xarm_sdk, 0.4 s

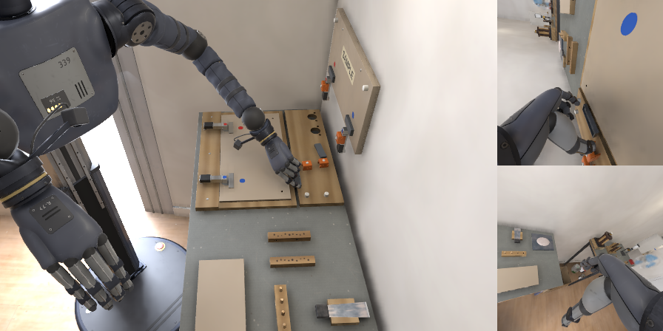R 504 -192 1302, 0 0 -100, 100 0 0, 96, tips 15 -12 123, 21 106 124, 4 106 125, -13 107 122, -28 104 102. L 443 451 899, 54 47 -70, -66 75 0, 53, tips 15 0 124, 15 -93 125, 7 -43 74, -10 -40 66, -21 -39 60. Base. Camera 847 -263 1783, -44 53 -72, 77 63 -1
right.set_servo_cartesian([504.0, -192.3, 1301.6, -180.0, 0.0, 89.9])
right.set_gripper_position(850)
right.move_thumb(14.9, -12.0, 123.1)
right.move_index(21.1, 105.6, 124.2)
right.move_middle(3.9, 106.3, 125.3)
right.move_ring(-12.5, 106.7, 121.6)
right.move_little(-28.2, 104.3, 102.2)
left.set_servo_cartesian([442.6, 451.1, 899.3, 180.0, 45.9, -138.6])
left.set_gripper_position(466)
left.move_thumb(15.1, -0.4, 124.0)
left.move_index(15.3, -93.0, 125.2)
left.move_middle(6.5, -43.1, 74.1)
left.move_ring(-9.8, -40.0, 66.1)
left.move_little(-21.4, -38.9, 59.6)
base.move(0.0, 0.0, 0.0)

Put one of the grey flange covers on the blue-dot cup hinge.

right.set_servo_cartesian([504.0, -192.4, 1301.5, -180.0, 0.0, 90.0])
left.set_servo_cartesian([442.2, 451.0, 886.4, 180.0, 45.8, -138.6])
left.set_gripper_position(465)
left.move_thumb(15.0, -0.5, 123.9)
left.move_index(15.4, -93.0, 125.2)
left.move_middle(6.5, -43.1, 73.8)
left.move_ring(-10.1, -40.0, 65.4)
left.move_little(-21.0, -38.7, 58.9)
base.move(-0.1, 0.0, 0.0)
